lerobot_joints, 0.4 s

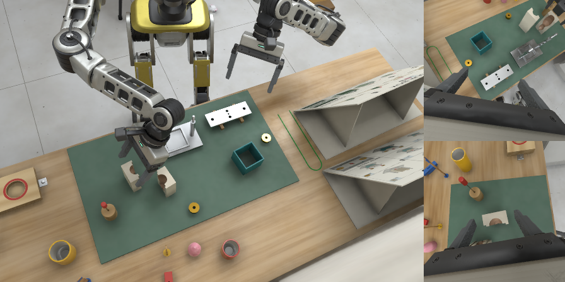R joints 93 11 -91 62 -117 104 111, 591 -146 104, 24 -48 -85, -90 -44 0, 84. L joints 66 55 -36 133 -100 101 41, 394 186 189, 47 -23 -85, -44 -90 0, 110. Torso joints 326. Base. Camera 949 -64 959, -44 14 -89, 12 99 10
{"right_j1.pos": 93.2, "right_j2.pos": 10.9, "right_j3.pos": -91.3, "right_j4.pos": 62.1, "right_j5.pos": -116.8, "right_j6.pos": 103.6, "right_j7.pos": 110.9, "right_grip.pos": 76, "left_j1.pos": 66.1, "left_j2.pos": 54.9, "left_j3.pos": -35.6, "left_j4.pos": 133.4, "left_j5.pos": -99.7, "left_j6.pos": 101.3, "left_j7.pos": 40.8, "left_grip.pos": 100, "t1.pos": 325.5, "forward.pos": 0.0, "left.pos": 0.0, "turn_left.pos": 0.0}

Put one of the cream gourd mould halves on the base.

{"right_j1.pos": 90.6, "right_j2.pos": 11.6, "right_j3.pos": -92.5, "right_j4.pos": 62.2, "right_j5.pos": -118.2, "right_j6.pos": 100.9, "right_j7.pos": 111.9, "right_grip.pos": 76, "left_j1.pos": 66.1, "left_j2.pos": 54.9, "left_j3.pos": -35.6, "left_j4.pos": 133.4, "left_j5.pos": -99.7, "left_j6.pos": 101.3, "left_j7.pos": 40.8, "left_grip.pos": 100, "t1.pos": 325.5, "forward.pos": 0.0, "left.pos": 0.0, "turn_left.pos": 0.0}
